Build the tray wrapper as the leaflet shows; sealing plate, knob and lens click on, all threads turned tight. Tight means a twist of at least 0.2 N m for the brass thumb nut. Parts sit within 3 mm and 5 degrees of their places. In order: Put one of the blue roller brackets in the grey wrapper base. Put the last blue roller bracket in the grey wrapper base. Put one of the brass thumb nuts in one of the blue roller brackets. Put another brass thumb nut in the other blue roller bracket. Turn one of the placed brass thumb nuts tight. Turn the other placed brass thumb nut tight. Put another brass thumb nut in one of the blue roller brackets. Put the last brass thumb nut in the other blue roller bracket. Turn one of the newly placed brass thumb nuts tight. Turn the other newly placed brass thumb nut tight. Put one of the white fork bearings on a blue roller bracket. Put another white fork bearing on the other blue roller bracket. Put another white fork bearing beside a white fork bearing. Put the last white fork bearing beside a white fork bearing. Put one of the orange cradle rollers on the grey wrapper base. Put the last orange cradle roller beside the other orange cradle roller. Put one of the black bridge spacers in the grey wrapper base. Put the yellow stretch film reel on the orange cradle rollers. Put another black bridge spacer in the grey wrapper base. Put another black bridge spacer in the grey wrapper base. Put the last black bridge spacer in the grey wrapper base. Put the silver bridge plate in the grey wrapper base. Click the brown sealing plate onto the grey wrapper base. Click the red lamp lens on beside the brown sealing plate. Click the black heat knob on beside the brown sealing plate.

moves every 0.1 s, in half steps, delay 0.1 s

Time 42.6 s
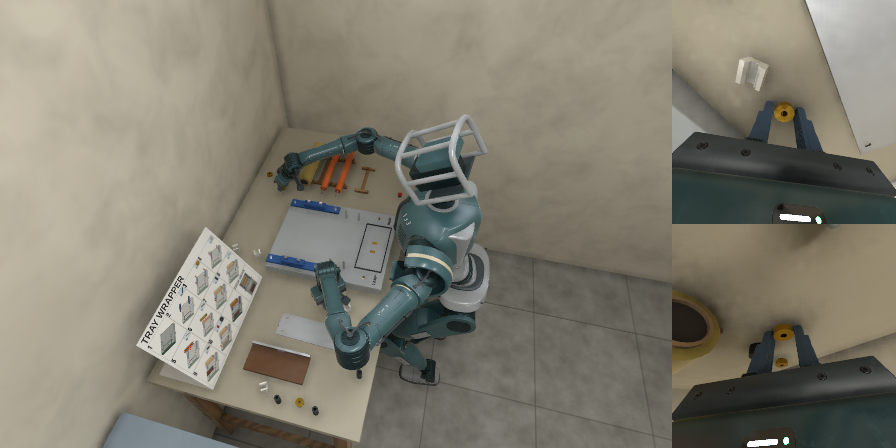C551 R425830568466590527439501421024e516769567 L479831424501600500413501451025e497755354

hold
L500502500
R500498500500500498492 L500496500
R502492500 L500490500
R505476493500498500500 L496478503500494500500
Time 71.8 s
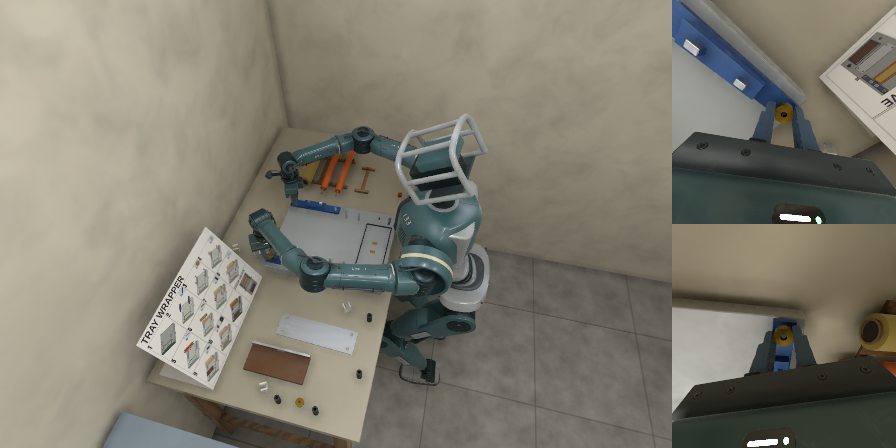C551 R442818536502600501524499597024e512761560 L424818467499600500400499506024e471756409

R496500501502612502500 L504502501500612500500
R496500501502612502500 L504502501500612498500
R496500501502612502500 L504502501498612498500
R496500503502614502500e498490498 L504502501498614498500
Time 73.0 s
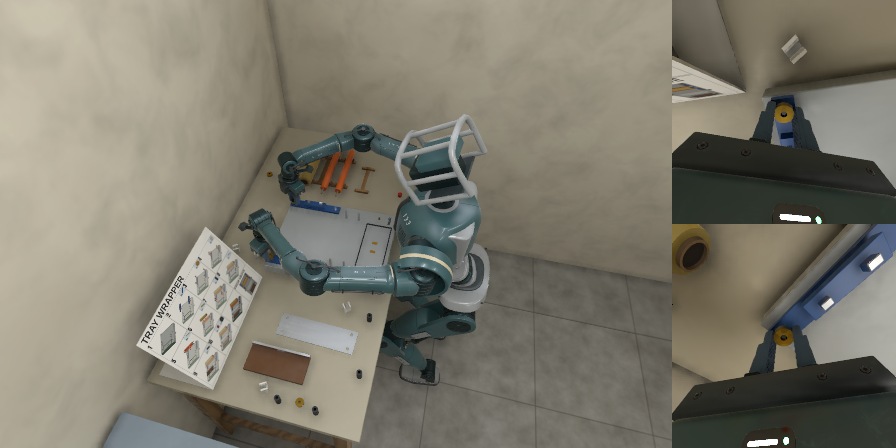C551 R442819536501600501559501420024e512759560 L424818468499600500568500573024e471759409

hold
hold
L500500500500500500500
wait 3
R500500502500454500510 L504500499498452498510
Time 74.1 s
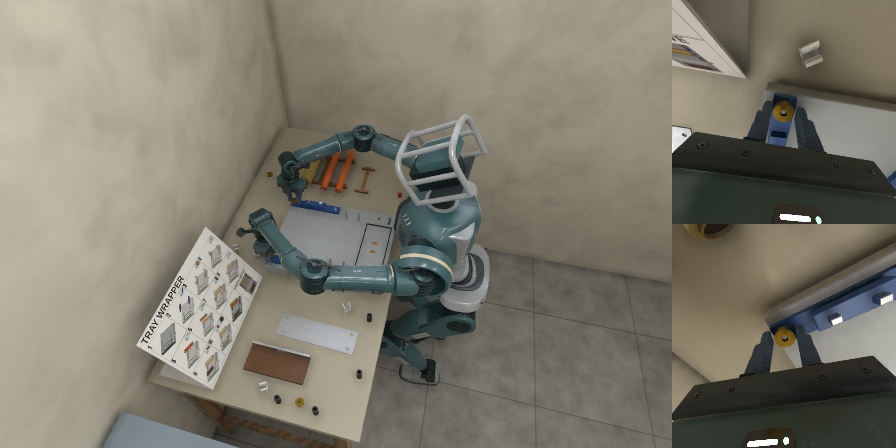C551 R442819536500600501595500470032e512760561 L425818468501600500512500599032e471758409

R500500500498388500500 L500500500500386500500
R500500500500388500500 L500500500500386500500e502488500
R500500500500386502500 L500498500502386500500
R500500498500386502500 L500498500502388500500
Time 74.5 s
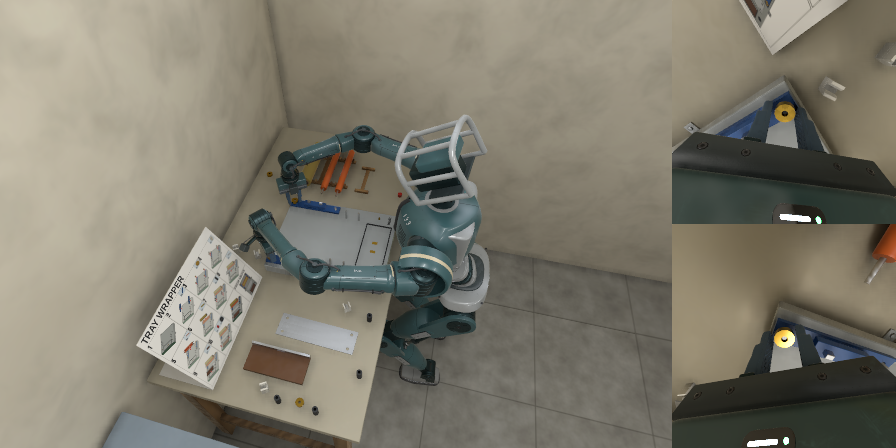C551 R442819536500600501586499550032e512761561 L425818468500600500434500575032e471757409

R500500500500388500500 L500500500502388498500
R500500500500388500500 L500500502502388498500
R500500500498388500500 L500500500500386500500
R500500500498388500500 L500500500500386500500
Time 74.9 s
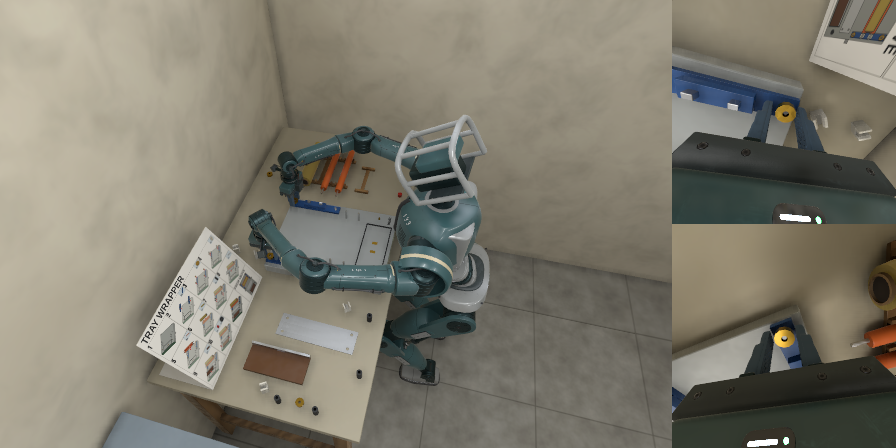C551 R442819536501600501521499598032e512762561 L425818468500600501400500502032e471756409

R500500500500386500500 L500500500502388500500
R500500500500386502500 L500500500502386500500e502486500
R500500500500388502500 L500500500500386498500
R500500502500388500500 L500500502500388498500
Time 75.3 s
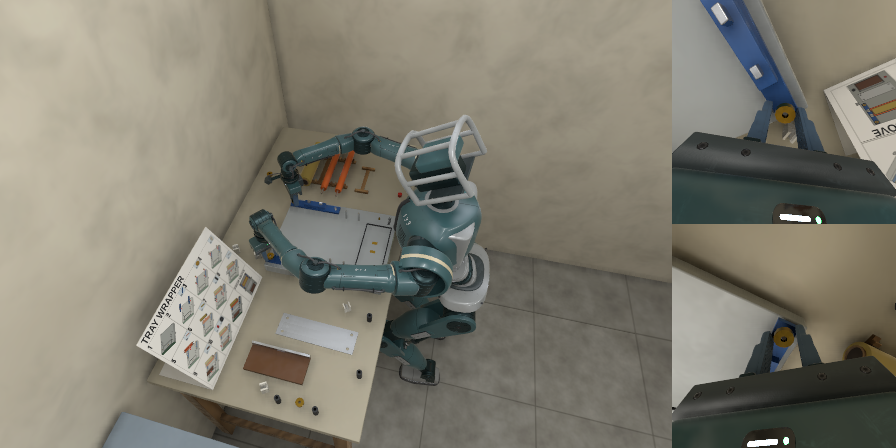C551 R442818536501600501442500581032e512762561 L425818468499600502432500427032e472754409

R500502500500386500500 L500502500500388500500
R500500500498386500500 L500500500502388500500
R500500500498388500500 L500498500502388500500
R500500500500388500500 L498498500500386500500
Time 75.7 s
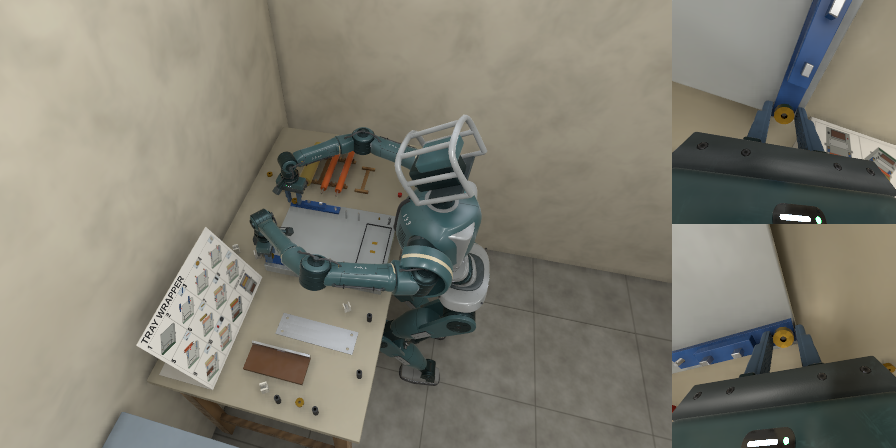C551 R442819536501600501400501502032e512763561 L424818468498600501517501402032e472752409

R500500500500388500500 L500500500500386498500e502486512
R500500500500388500500 L500500500502388498500
R500500500500388502500 L500500500502388500500
R500500500498388502500 L500500500500388500500
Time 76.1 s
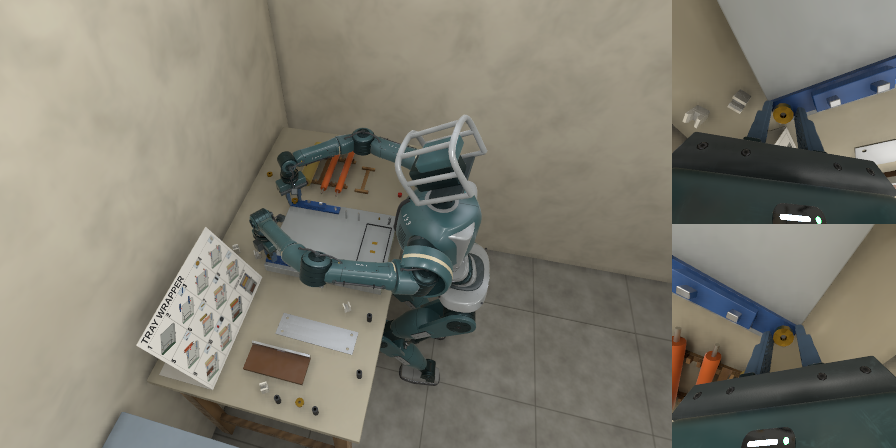C551 R442819536501600502424502435032e512764561 L424818468499600500579501438032e472750411

R500500502498386500500 L502500500500386500500
R500500500500386500500 L500500500500386500500
R500500498500396500488 L500500500502396498488
R500500500500436500500 L500500500502436500500
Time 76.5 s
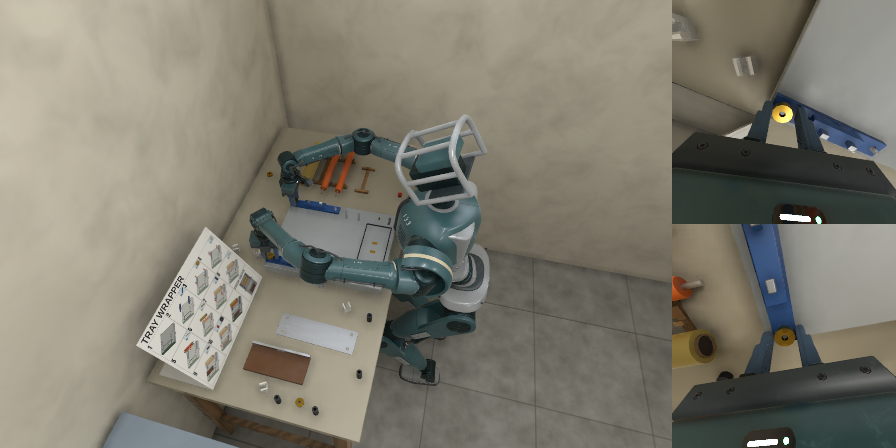C551 R442819536501600501505501400031e512764561 L424818468499600499597501525027e473748412

R500500500500486500500 L502500502500486500500
R500500502500544500500e500492500 L502500502500544500500
R500500502502590500500 L502500502500590500500
R500500502502610500494 L502500502498610500495
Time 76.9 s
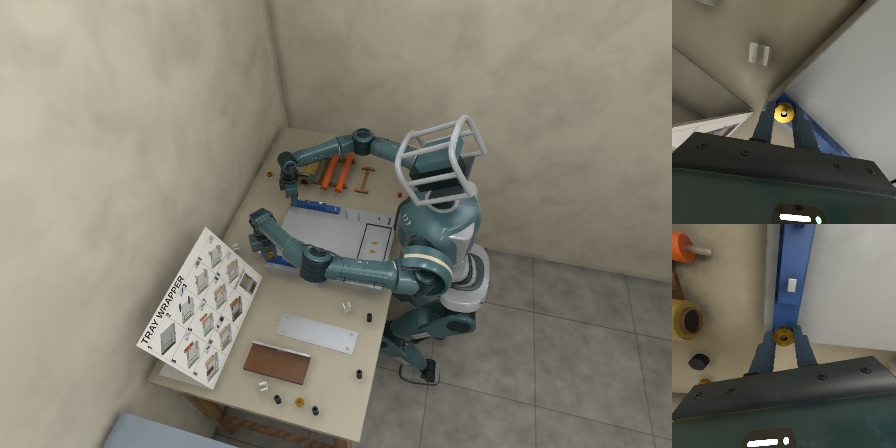C551 R442819536501600501482502402025e512763561 L424818467499600500600501504024e473749412

R500500500500612500500 L502500502498616500500e499504496
R500500500500612500500 L502500502498616500500
R500500500500612500500 L502500502498616500500
R500500500500612500500 L502500502500616500500
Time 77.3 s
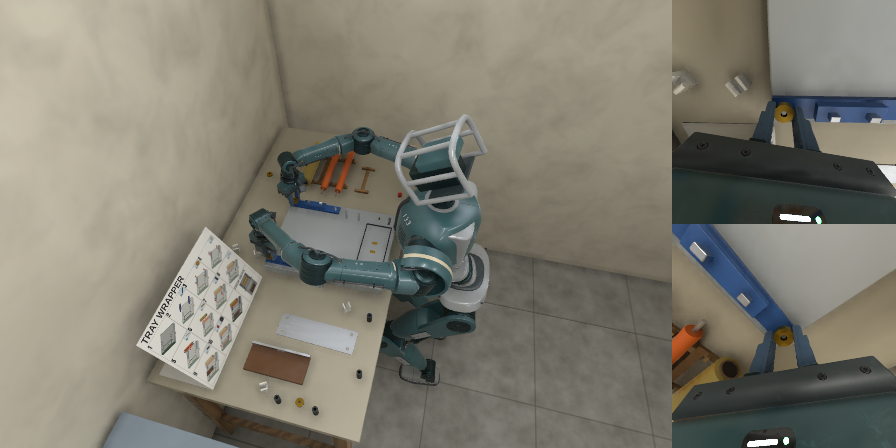C551 R442819536501600501421502438025e512763561 L424818468499600500577501436024e472750411

R500500498500612500500 L502500502500616500500
R500500498500612498500 L502500502500616502500
R500500498500612498500 L502500502500614502500
R498500498500612500500 L502500502500614500500
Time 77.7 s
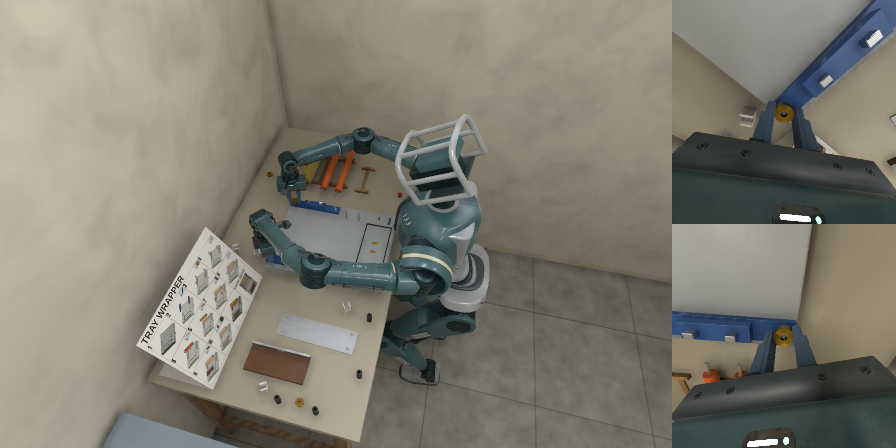C551 R442819536501600501401501516024e512763561 L424818468498600501505501400024e472753409

R498500498500614500500 L502500502498616500500
R498500498500612500500 L504500501498616500500
R496500499500612498500 L504500501498616500500
R496500499500614498500 L504500501498616500500
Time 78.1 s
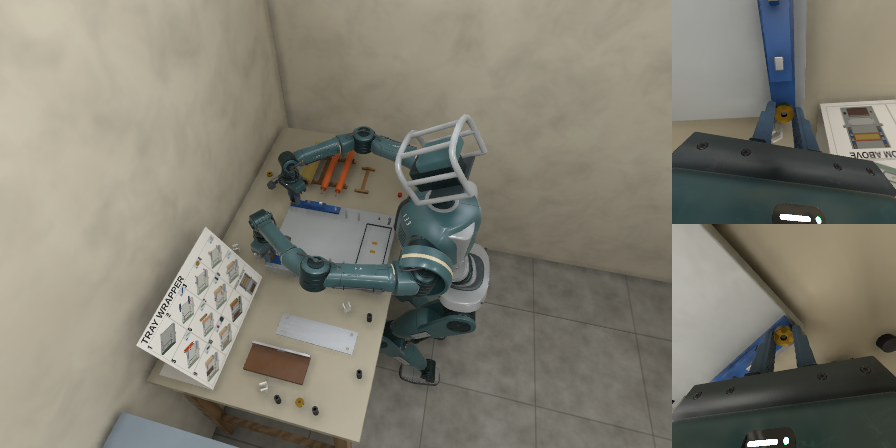C551 R442819536501600500454500589024e512762561 L424818468499600501423500436024e471755409

R496500499500614500500 L504500501500616500500e500500500
R496500499502612502500 L504500501500616500500
R496500501502612500500 L504502501498616500500
R494500501502614500500 L504502501498616500500
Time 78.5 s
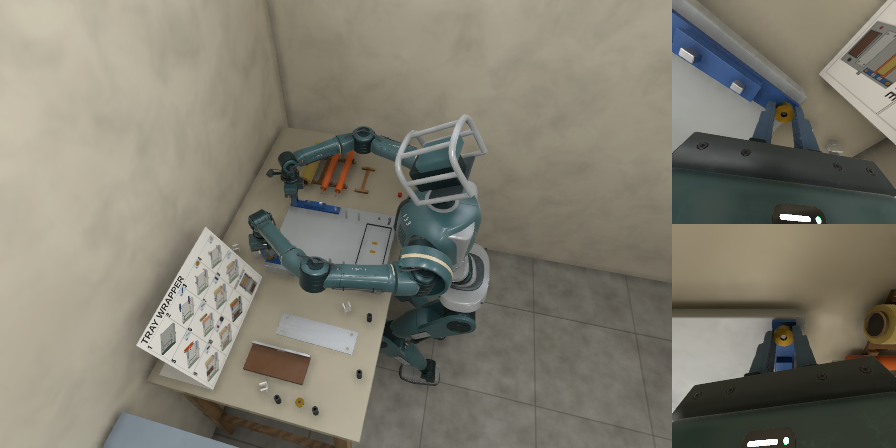C551 R442819536501600500524499597024e512762561 L424818468500600502400500503024e471756409

R494500501502614502500e500492498 L504502501498616500500
R496500503502614502500 L504502501500616500500
R496500503502612502500 L504502501500616500500
R496500503502612500500 L504502499498616500500
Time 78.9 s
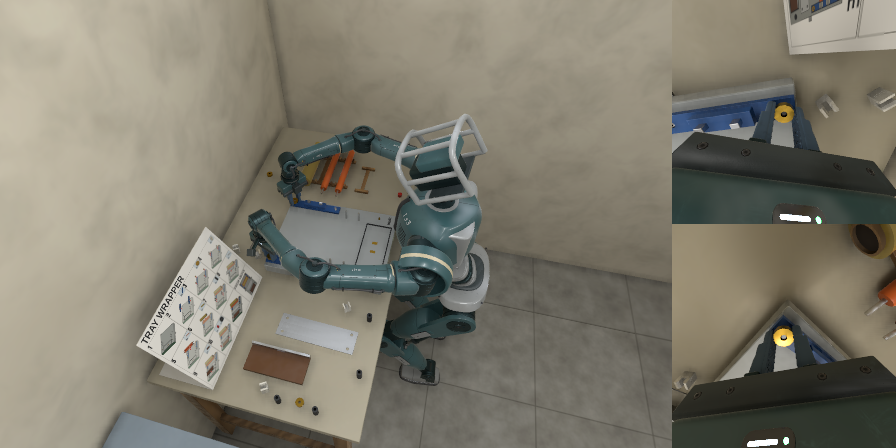C551 R442819536500600501592499538024e512761561 L424818468500600501443500582024e471757409

R496500503502614500500 L504502499498616500500
R496500503502614500500 L504502499498616500500
R498500502502612500500 L504502499498616500500
R498500502502612500500 L504502499498616500500
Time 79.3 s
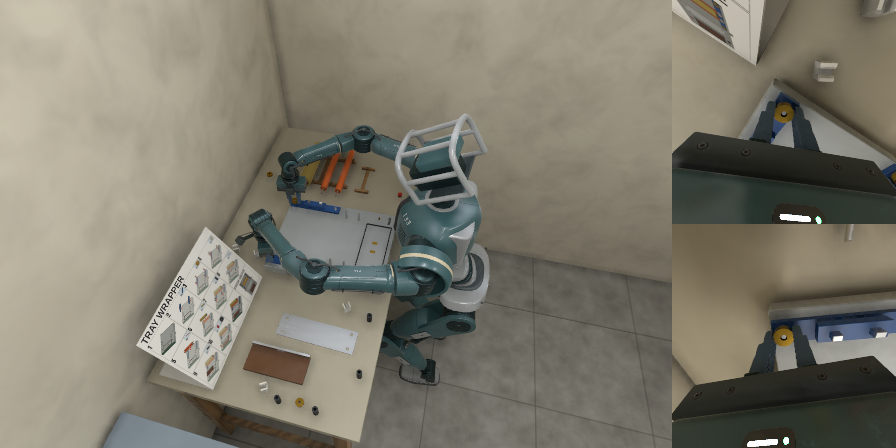C551 R442819536500600501591500458024e512761561 L424818468500600500522500597024e471759409

R498500502502606498500e501490494 L504502499498608498500
R500500502500568498500 L504502499498570498500e501498504
R500500502
R500500502500504500500
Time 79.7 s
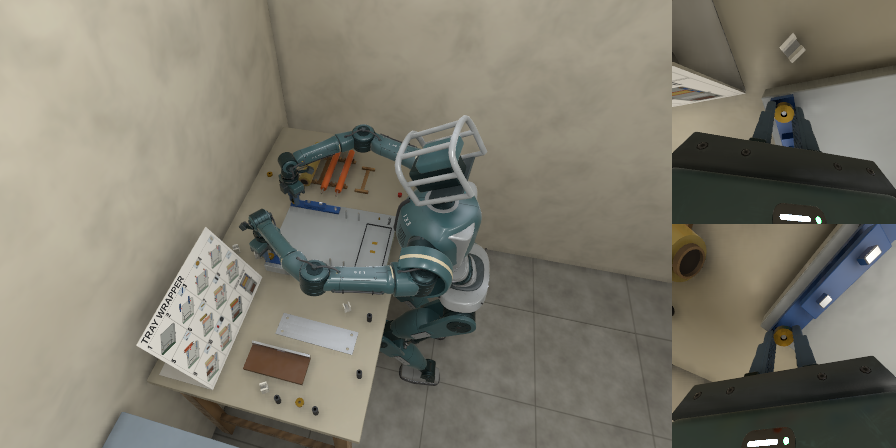C551 R442819536500600501559501419024e512759561 L424818468500600500567500575024e471759409

hold
hold
L500500500500500500500
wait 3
R500500502500464500510 L502500500500458500510
R500500502500430500508 L504500499500412498508
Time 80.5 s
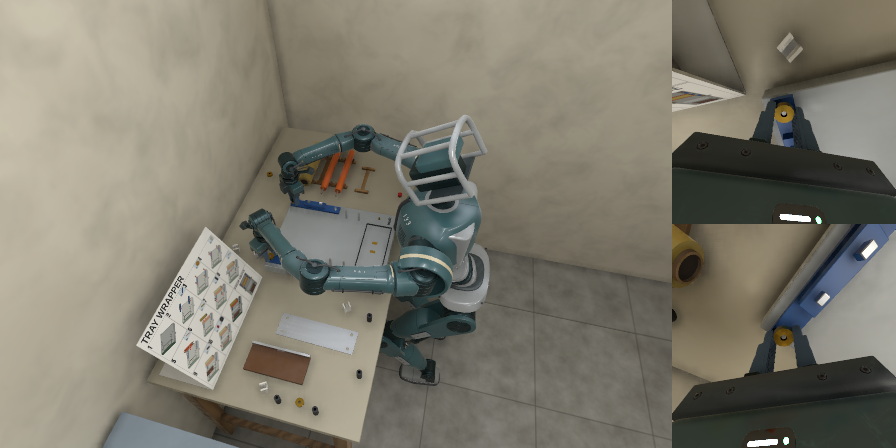C551 R442819536500600501561501420024e512759561 L424818468500600500564500577024e471759409

R500500502500418500500 L502500500500390498500
R500500500500416500500 L500500500500388500500
R500500500500416500500 L500500500500388500500
R500500500500418500500 L500500500500386500500
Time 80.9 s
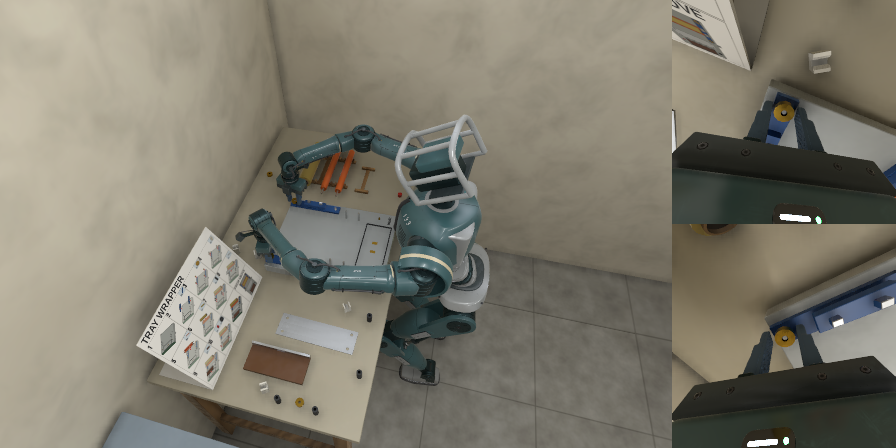C551 R442819536501600501597500477034e512760561 L425818468500600500480500598032e471758409

R500500500500418500500 L500500500500386500500e500490502
R500500498500416500500 L500500502500388500500
R500500498500416500500 L500500502502388500500
R500500500500418500500 L500500500502388500500
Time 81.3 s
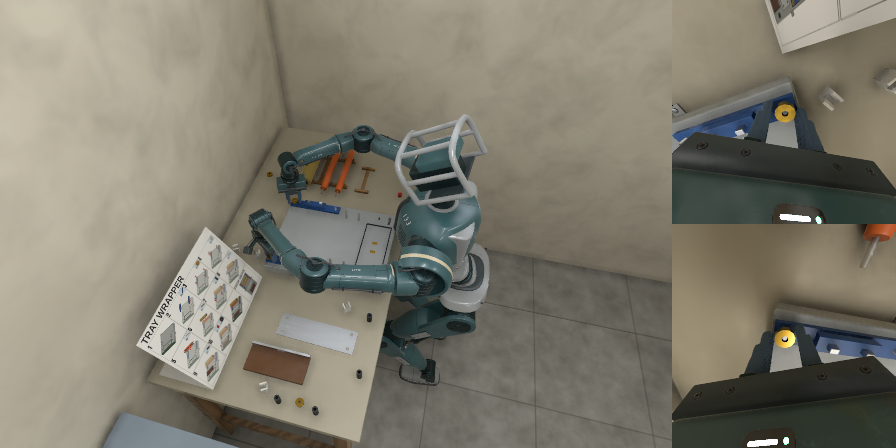C551 R442819536501600502593499537032e512761561 L425818468500600500414500551032e471757409

R500500500500418502500 L500500498500388500500
R500500500500416502500 L500500500500388500500
R500500500500416500500 L500500502500388500500e503486504
R500500500500418500500 L500500500502388500500
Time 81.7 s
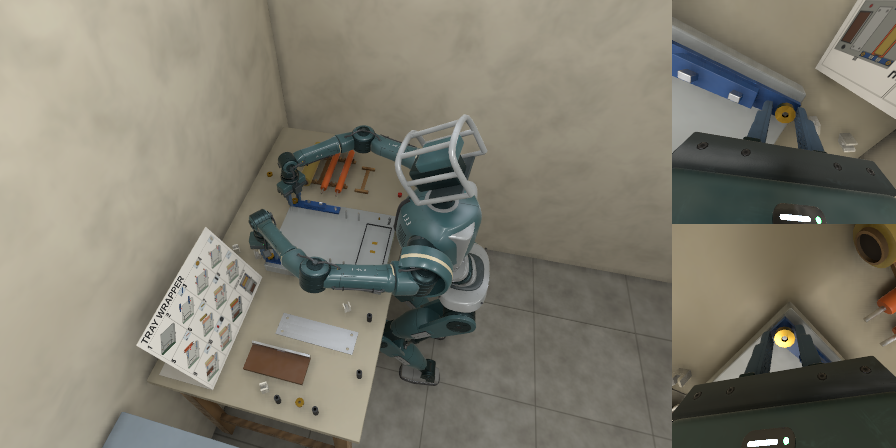C551 R442819536500600502561499579032e512761561 L425819468500600500402500481032e471755409

R500500500500418500500 L500500500502386500500
R500500502500416500500 L500500500500386500500
R500502500500416500500 L500500500500388500500
R500502500500418500500 L500500500500388500500
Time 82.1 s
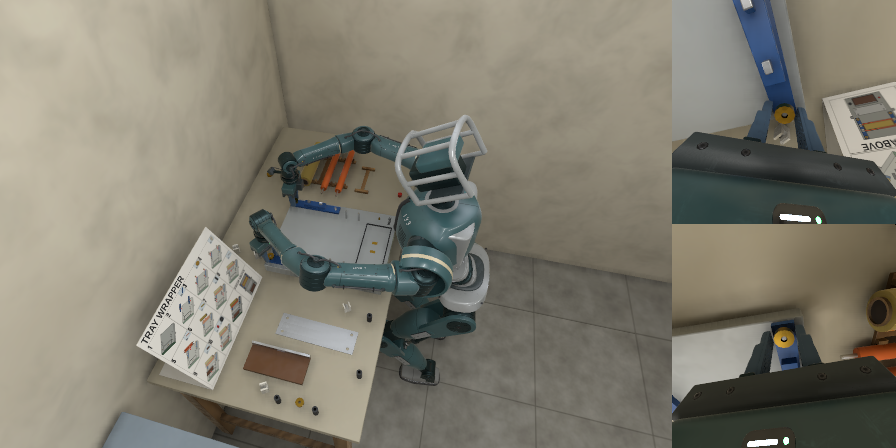C551 R442819536500600502504498600032e512762561 L425818468499600500448500415032e472753410

R500500500500418500500 L500500500502388500500
R500498500500416500500 L500500502502386500500e503484506
R500500500500416500500 L500500500500386498500
R500500500500418500500 L500498500500388498500
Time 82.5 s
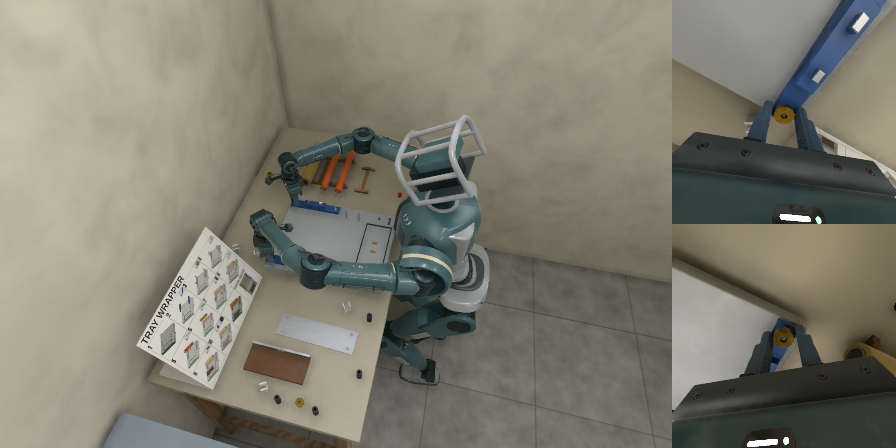C551 R442819536500600501446499584032e512762561 L425819468499600500528501404032e472751411

R500500500500418500500 L500500500500388500500
R500500500500416500500 L500500500500388500500
R500500500500416500500 L500500500500388500500
R500500500500418500500 L500500500502388500500
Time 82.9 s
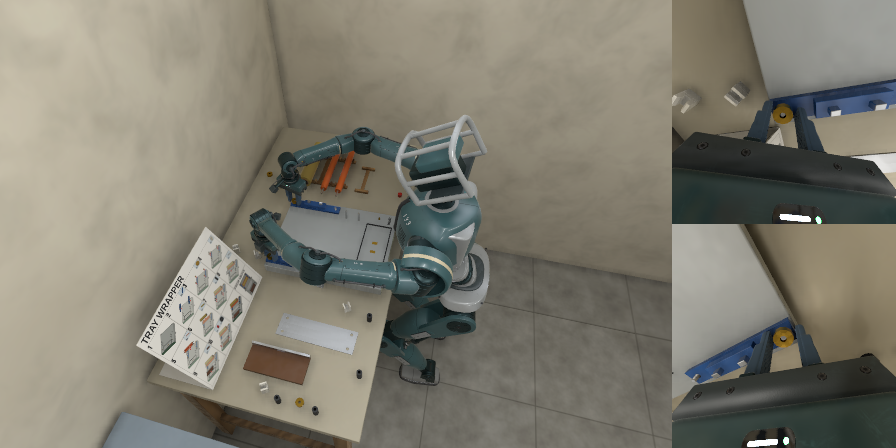C551 R442819536500600502407500537032e512763561 L424818468499600499590500455032e473749412

R500500500500418500500 L500500500502388500500
R500500500500422500488 L500500500500396500488
R500500500500452500500 L500500500500436500500
R500500500500492500500 L502500500500486500500
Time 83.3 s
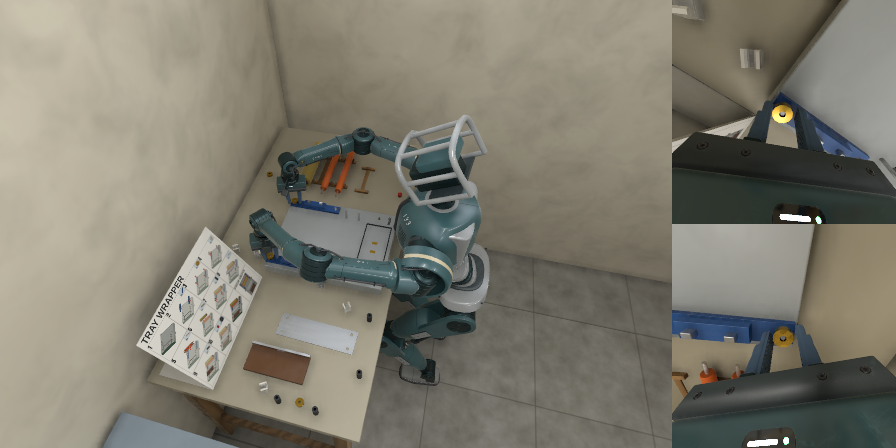C551 R442819536501600502402501480026e512763561 L424819467499600499595501532025e473747413

R498500500498532500500 L504500501500542498500
R498500500498562500500 L504500501500584498500
R498500500500574502494e500490500 L504500501500604500495
R498500500500578502500 L504500501500608500500e497504496
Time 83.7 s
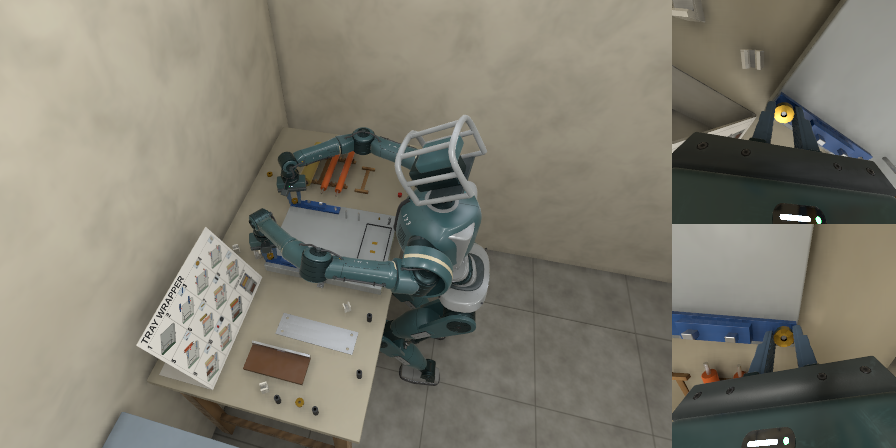C551 R442819536501600501400501508026e512763561 L424819468499600500600501495024e473749412

R498500500500578500500 L502500502498610500500
R498500500500578500500 L502500502498610500500
R498500500500578500500 L502500502500608500500
R498500500500578500500 L502500502500608500500
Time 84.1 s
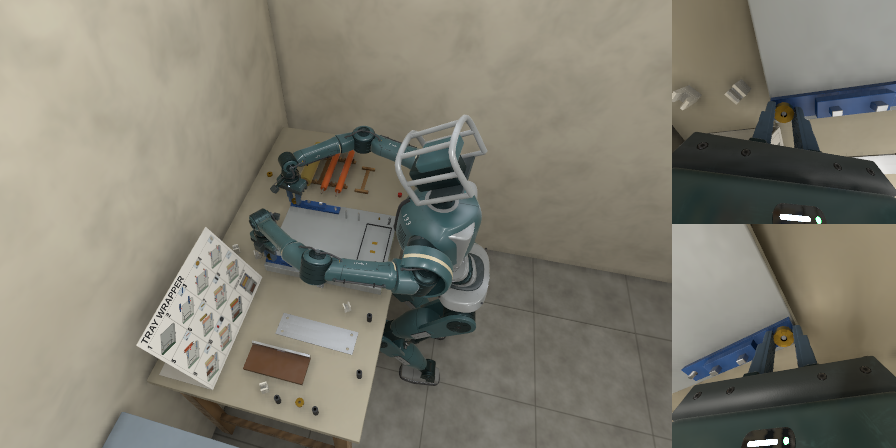C551 R442819536501600501424500565026e512762561 L424819468499600500560501420024e472750411

R498500500500580500500 L502500502498608500500
R498500500500578500500 L502500502498608500500
R498500500500578500500 L502500502500608500500
R496500501500580500500 L504500501500610500500
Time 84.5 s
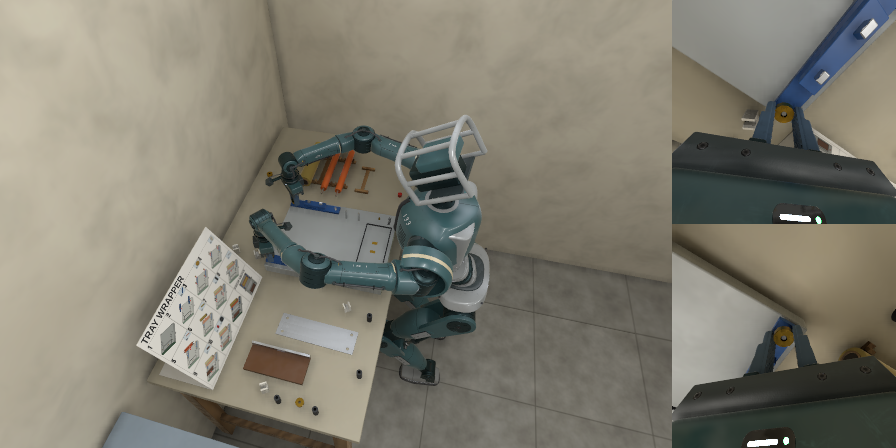C551 R442819536501600501464499593026e512761561 L424819468499600500496500400024e472753410

R496500501500580500500 L504500501498610500500
R496500501500578502500 L504500501498608500500
R496500501500578502500 L504500501498608498500
R496500501500578502500 L504500501498610498500
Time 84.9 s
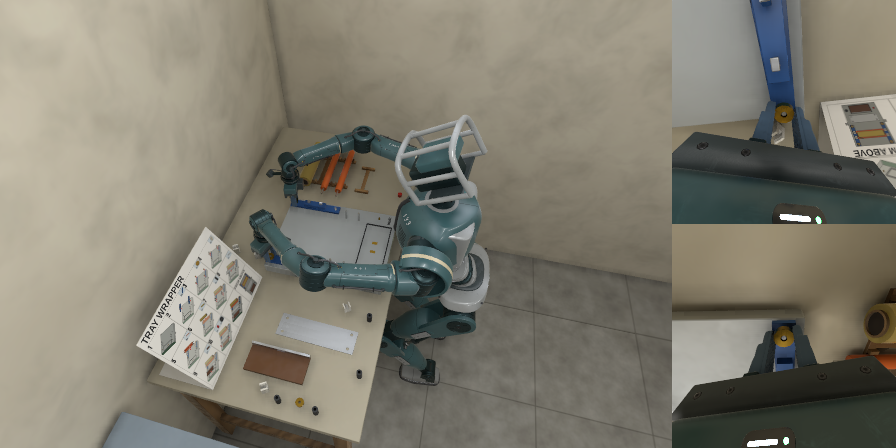C551 R442819536501600501526499597026e512761561 L424819468499600501421500439024e472755409

R496500501500578500500 L504500501498610498500e500504502
R496500501500578500500 L504500501500608500500
R498500500500580502500 L504500501498608500500
R498500500500578502500 L504500501498610500500
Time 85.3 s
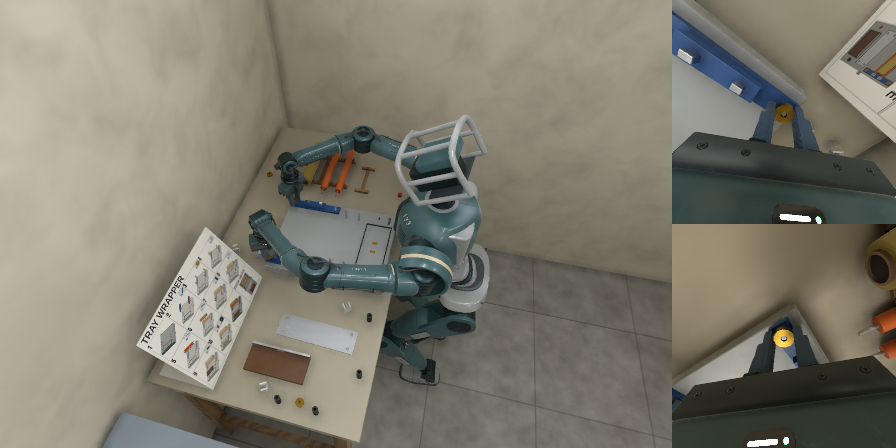C551 R442819536501600501568499573025e512761561 L424819468500600501400500502024e471756409

R500500498500576500500 L504502501498610500500
R500500498500578500500 L504502501500608498500
R500500500500500500500 L500500500500500500500
hold
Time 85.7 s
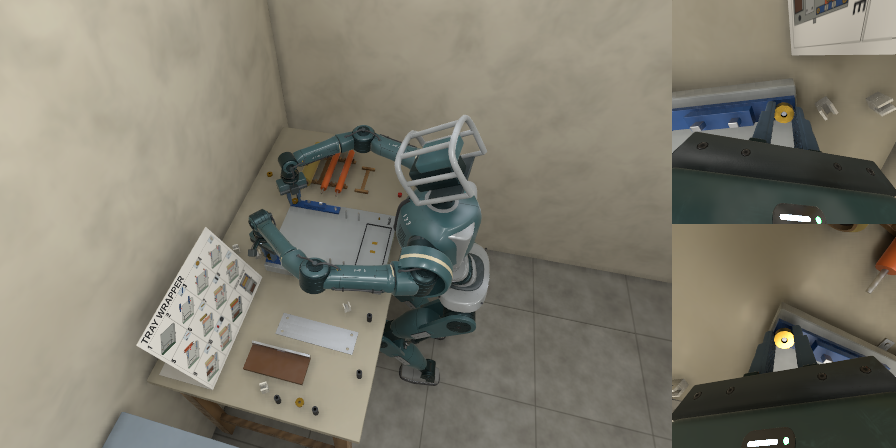C551 R442819536500600502595499532026e512761561 L424819468500600500425500566024e471757409

hold
hold
hold
L500500500500508500500
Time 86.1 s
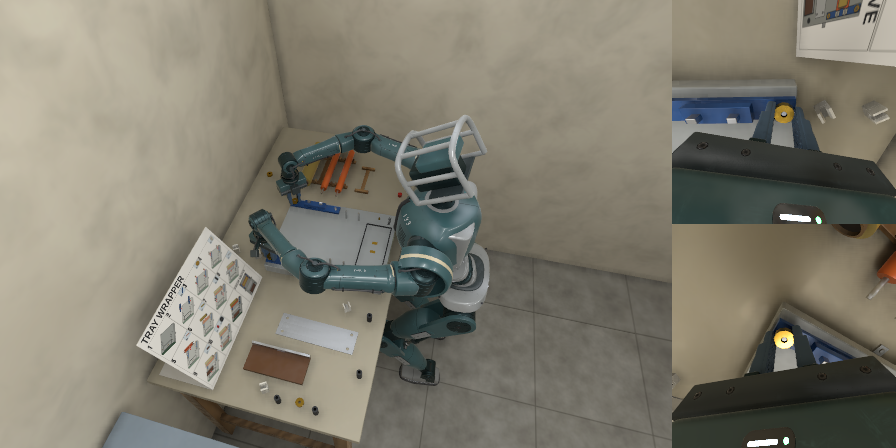C551 R442819537500600502589499546024e512761561 L424819468500600500413500549024e471757409

L500500500500540500500
L500500500500574500500
L500500500500592500500
L500500500500596500500
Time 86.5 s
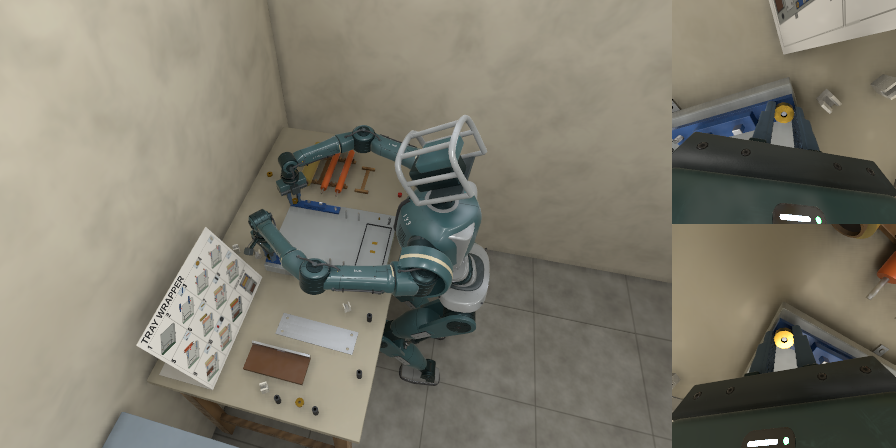C551 R442819537500600502589499546024e512761561 L424819468500600500443500582024e471758409

L500500500498598502500
R500500500500500500500 L500500500500476500500
hold
hold
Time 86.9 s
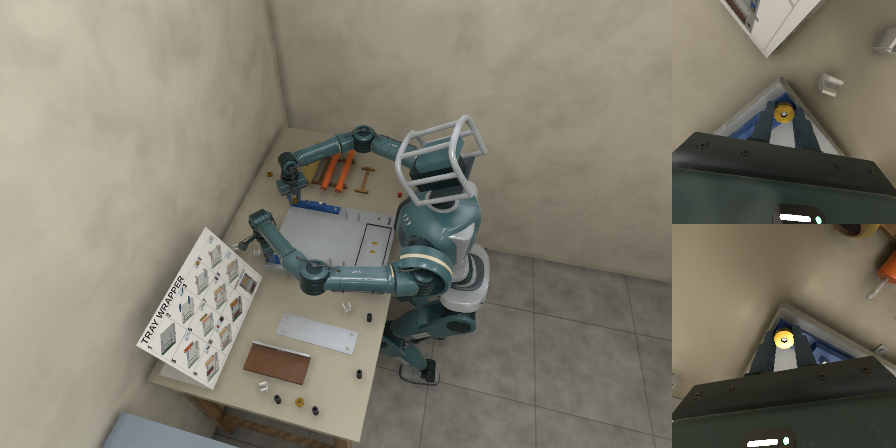C551 R442819537500600502589499546024e512761561 L424819468500600500448500585025e471759409

hold
hold
R500500500500500500511 L500500500500500500511
hold
hold
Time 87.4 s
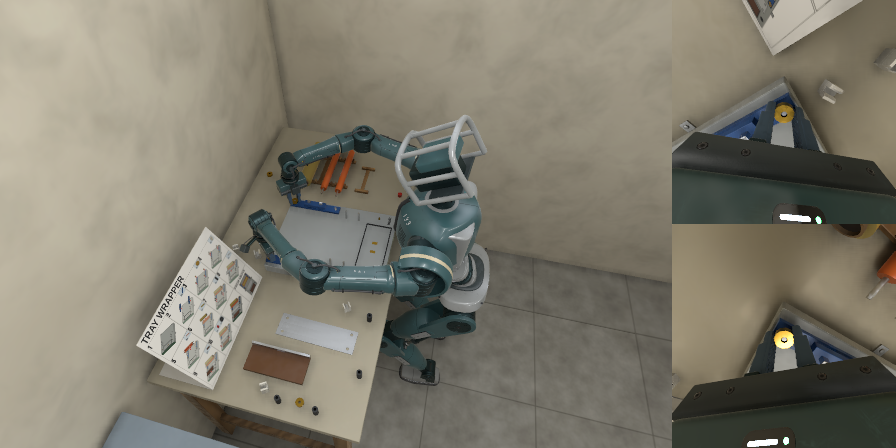C551 R442819537500600502589499546030e512761561 L424819468500600500448500585032e471759409

hold
L500498500
R500496500 L500494500
R500488500 L500486500500500500507
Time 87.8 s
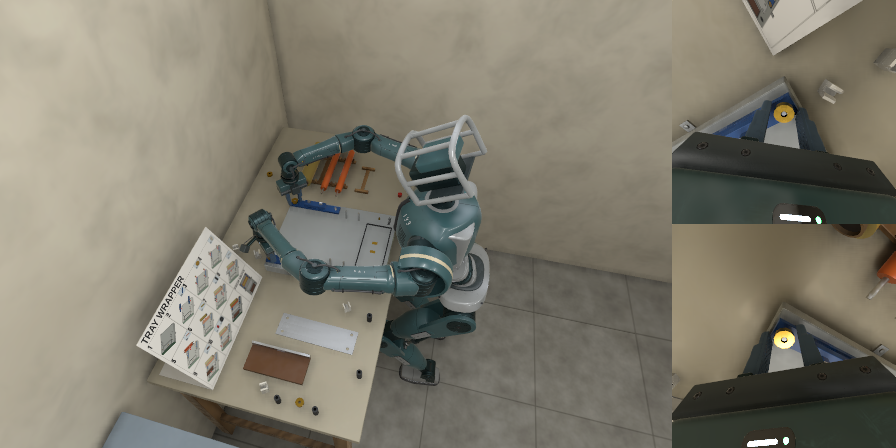C551 R442819537500600502589499546035e512761561 L424818468500600500448500585035e471759409

R500472500 L500472500
R501462504500498502507 L500462498500498500500
R500460518503496504500 L500466490500490500500
R498466539505492507500 L500474480500482500500
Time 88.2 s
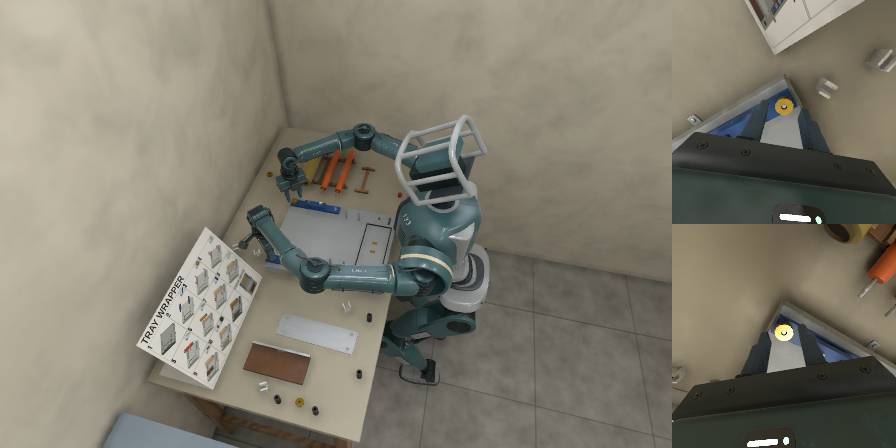C551 R442811539498600503588500548042e513757562 L424811466500600500444500583042e471755408

R499472565509488513500 L499480465500474500500
R498478584509486517500 L499484455500468500500
R497482598511484516500 L498486449500464500500
R498486602513484516500 L498488447500464500500
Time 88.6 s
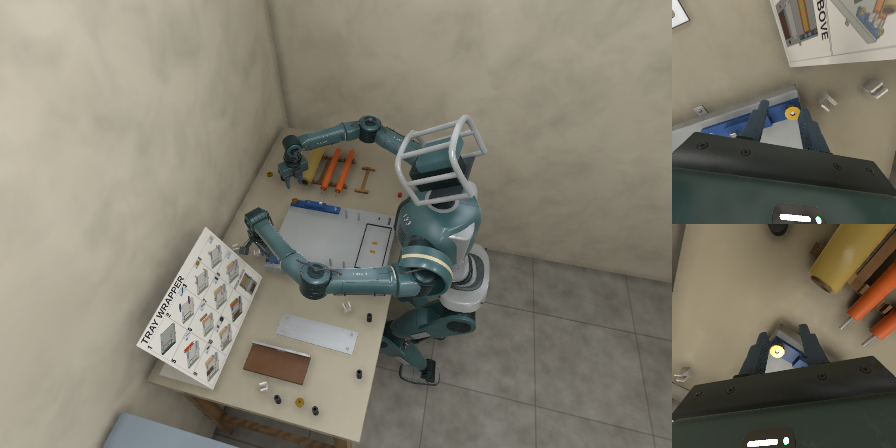C551 R441807558487599510582505558042e520755571 L424807457499600500426499567042e473753400

R498490604514484518500 L499490445500464498500
R498494602514484518500 L499492445500464498500
R498500594513486516500 L499494445500462500500e512490457
R497504578511488512500 L497494444500464500500e512492459
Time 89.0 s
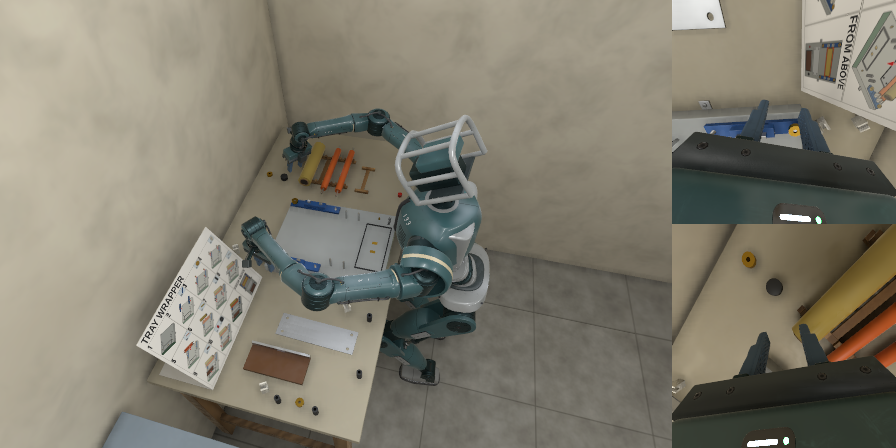C551 R441806578474595516574509567042e529755580 L424806445500600500410500544042e475752391

R499504555508492509500 L497496444500464500500e514496458
R498502531505496505500 L499498445500464500500e513494463
R500502512502498502500 L499500445500464500500e513500463
L499500445500464500500e513500465
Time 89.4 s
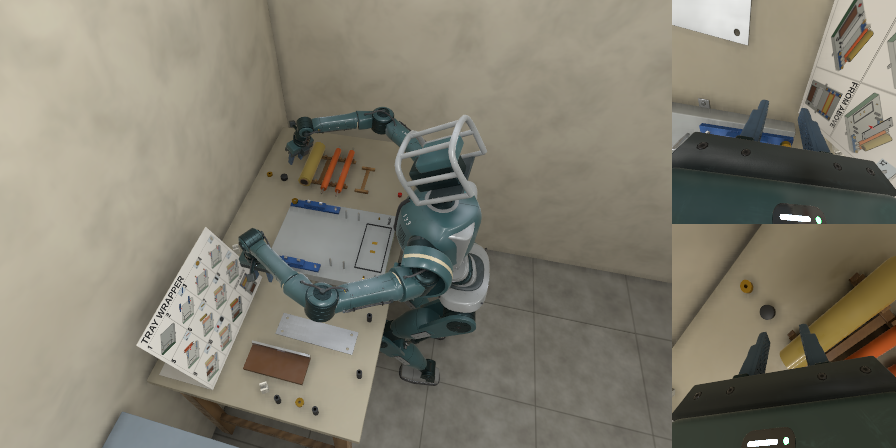C551 R441806584471594518571509570042e531756582 L423805435500600500402500522042e478751382

R500500500 L498502449500466500500
L498502460500472500500
L499504472500482498500
L498504482500490498500
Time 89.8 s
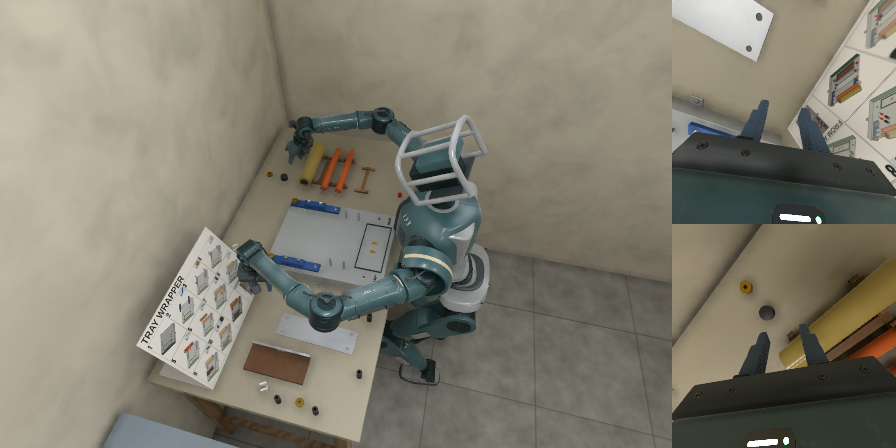C551 R441806584471594518571509570042e531756582 L423806425500600501400500501042e480751377

hold
L500500498498498500500
hold
hold
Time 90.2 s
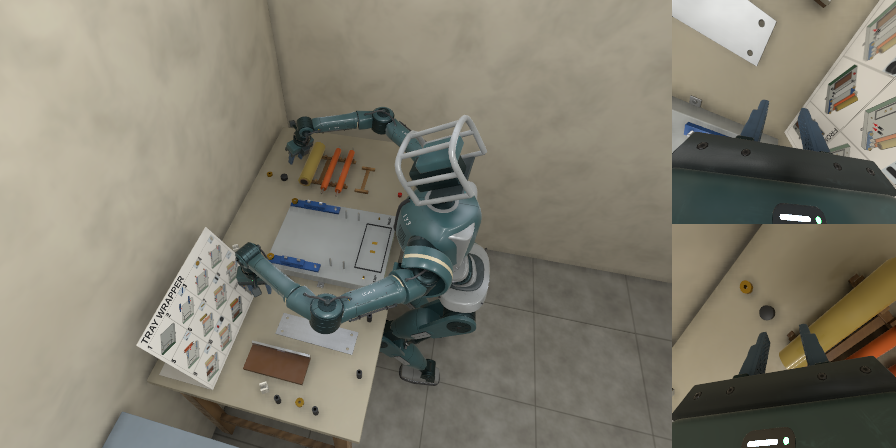C551 R441806584471594518571509570042e531756582 L423806425500600500400500499042e480752376

B500500502
B497500513
B494501531
L502500498 B490501548
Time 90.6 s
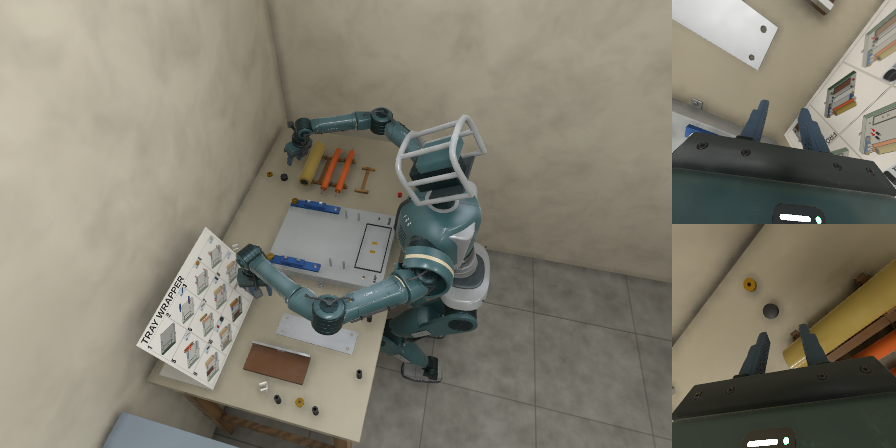C551 R435806576470594516567509574042e528756580 L427806415500600499400500493042e485751372

B488501558
B487501562
B488501557
B491501546
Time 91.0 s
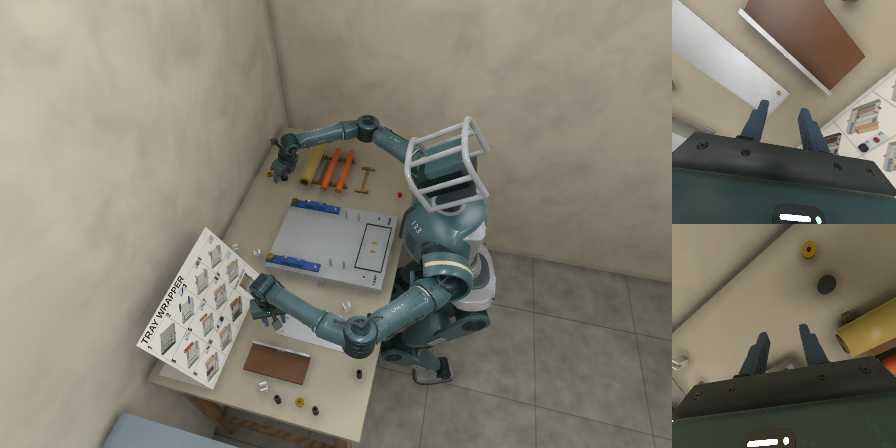C551 R423806547467594511553508584042e513756568 L443806388500600500403500476042e508752356

B494500529
hold
hold
hold
